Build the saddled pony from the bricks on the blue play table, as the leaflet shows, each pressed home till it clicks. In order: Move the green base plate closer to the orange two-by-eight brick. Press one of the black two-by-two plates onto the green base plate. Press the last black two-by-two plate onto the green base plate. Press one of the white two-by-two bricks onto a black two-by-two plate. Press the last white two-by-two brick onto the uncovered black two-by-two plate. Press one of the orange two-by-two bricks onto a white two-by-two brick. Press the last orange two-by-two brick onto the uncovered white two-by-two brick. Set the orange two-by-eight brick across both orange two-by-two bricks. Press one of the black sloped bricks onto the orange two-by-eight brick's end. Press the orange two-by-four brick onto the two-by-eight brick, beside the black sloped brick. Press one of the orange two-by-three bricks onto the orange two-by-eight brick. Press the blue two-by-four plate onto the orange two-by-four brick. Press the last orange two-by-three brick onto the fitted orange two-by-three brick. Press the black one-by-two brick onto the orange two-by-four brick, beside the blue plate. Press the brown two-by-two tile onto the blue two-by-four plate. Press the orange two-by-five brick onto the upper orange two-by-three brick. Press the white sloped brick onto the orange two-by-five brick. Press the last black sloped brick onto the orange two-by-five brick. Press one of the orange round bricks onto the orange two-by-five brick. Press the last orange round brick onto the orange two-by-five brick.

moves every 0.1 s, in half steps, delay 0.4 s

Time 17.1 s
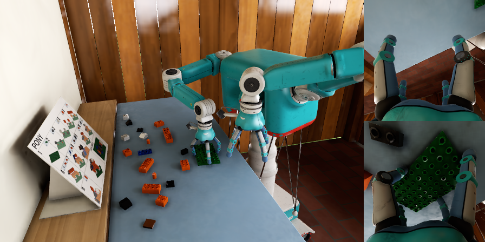C526 R518661502501600500599499512089t500450623i587500616m500552623r414500617e482595565 L546612429500600500454500589126t500573623i573500623m500427623r427500623e615544414

R497488502t500518497i498500501m500469493r495500497
R498482501t500520496m500468492
R503482501
R503486501t500523495m500467490
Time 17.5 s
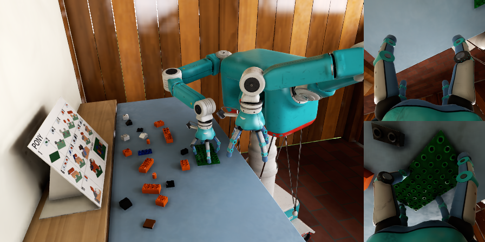C526 R518661502500600500599500512078t500455623i580500620m500546623r419500620e482594565 L546612429500600500454500589126t500573623i573500623m500427623r427500623e615544414

Rt500524495i498500501m500465489
hold
Rt500525494i497500501m500463488r501500500
hold
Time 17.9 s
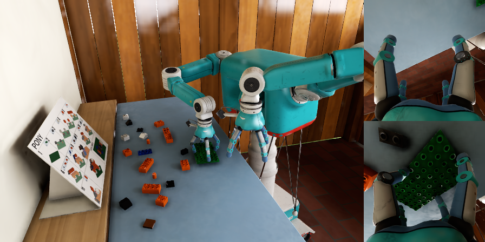C526 R517658502500600500599500512078t500454623i579500620m500545623r415500618e482593565 L546612429500600500454500589126t500573623i573500623m500427623r427500623e615544414

hold
R497484514500490500500t500524495r504500502
R490470530500480500500i498500501r506500503
R481468549500472500500
